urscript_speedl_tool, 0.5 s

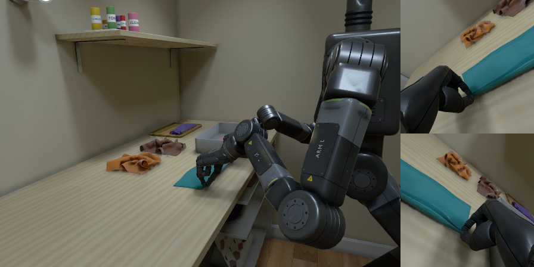R 103 369 1084, -21 98 4, -90 -21 38, 0, tips 14 37 123, 17 51 125, 7 45 63, -10 43 56, -22 42 51. L 12 368 860, -17 98 12, 91 20 -36, 0, tips 16 -42 124, 16 -58 125, 7 -46 63, -10 -43 56, -22 -42 51. Base. Camera 1191, 0 24 97, 100 2 0

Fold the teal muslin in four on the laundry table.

speedl(in_tool([0.001, -0.013, 0.000, 0.00, 0.00, 0.00]), a=5) # right
rq_move(201) # right
set_thumb([-0.007, -0.089, 0.024]) # right
set_index([-0.016, 0.105, 0.030]) # right
set_middle([0.000, 0.000, 0.018]) # right
set_ring([0.000, -0.003, 0.012]) # right
set_little([0.000, -0.003, 0.012]) # right
speedl(in_tool([0.000, 0.012, -0.001, 0.00, 0.00, 0.00]), a=5) # left
rq_move(204) # left
set_thumb([-0.007, 0.099, 0.029]) # left
set_index([-0.012, -0.085, 0.025]) # left
set_middle([0.000, 0.004, 0.019]) # left
set_ring([0.000, 0.004, 0.012]) # left
set_little([0.001, 0.005, 0.014]) # left
set_base([0.000, 0.000, 0.000])
